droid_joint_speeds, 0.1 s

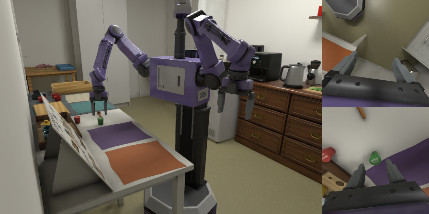R joints 158 37 5 126 -40 -43 -8, 426 -270 72, 10 12 -99, -77 64 0, 56. L joints 157 -14 -55 114 51 -79 -41, 348 477 234, 0 0 -100, 0 100 0, 94. Torso joints 658. Base. Camera 1108 788 503, -72 -63 -31, -66 75 1

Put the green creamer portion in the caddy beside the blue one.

[0.01, 0.00, -0.01, 0.01, 0.00, 0.00, 0.00, 0.41, 0.01, 0.00, -0.01, 0.01, 0.00, 0.00, -0.01, 0.00, 0.000, 0.000, 0.000, 0.00]
